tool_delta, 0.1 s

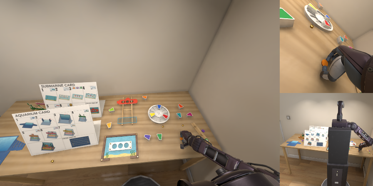R 304 767 281, 0 100 0, -1 0 100, 9, tips 14 24 90, 15 53 91, 6 37 58, -8 34 52, -17 33 47. Base. Camera 764, 0 71 70, 100 0 0

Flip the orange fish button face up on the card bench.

R500500498500500500491t501503499i501496499m500500498r500500498l500500500 B500500500
